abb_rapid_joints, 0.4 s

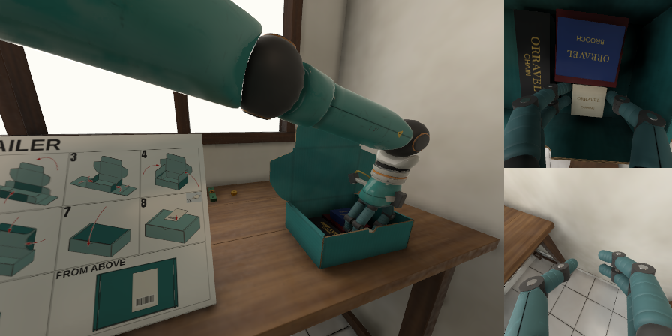R joints 46 63 -32 114 -146 69 -37, 589 -286 177, 78 0 -63, 1 -100 1, 30, tips 0 -24 145, 12 23 147, -12 23 147. L joints 91 20 -91 35 -88 74 7, 629 131 26, 7 14 -99, 89 -45 0, 50, tips 0 35 145, 12 -32 146, -12 -33 147. Torso joints 477. Base. Head 46 14. Camera 173 67 281, 68 69 -24, 72 -70 0
T_ROB_R: MoveAbsJ [46.0,62.8,-32.0,114.2,-146.2,69.1,-37.1], vmax, fine, tool0;
T_ROB_R: g_MoveTo 30.2;
T_ROB_R: Set_thumb [0.0,-24.2,145.3];
T_ROB_R: Set_index [11.5,23.1,146.8];
T_ROB_R: Set_middle [-11.5,23.2,146.8];
T_ROB_L: MoveAbsJ [91.2,20.4,-91.1,34.5,-87.8,74.2,7.1], vmax, fine, tool0;
T_ROB_L: g_MoveTo 50.4;
T_ROB_L: Set_thumb [0.0,34.9,145.3];
T_ROB_L: Set_index [11.5,-31.8,146.3];
T_ROB_L: Set_middle [-11.5,-33.4,146.8];
Set_torso [477.3];
Set_base [0.0,0.0,0.0];
Set_head [45.7,14.0];

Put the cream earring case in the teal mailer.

T_ROB_R: Set_thumb [0.0,-24.0,145.3];
T_ROB_R: Set_index [11.5,23.2,146.7];
T_ROB_R: Set_middle [-11.5,23.3,146.8];
T_ROB_L: MoveAbsJ [91.2,20.2,-91.0,34.2,-87.7,74.4,6.9], vmax, fine, tool0;
T_ROB_L: g_MoveTo 60.4;
T_ROB_L: Set_thumb [0.0,40.8,145.3];
T_ROB_L: Set_index [11.5,-36.7,146.3];
T_ROB_L: Set_middle [-11.5,-35.8,146.8];
Set_head [45.6,14.1];
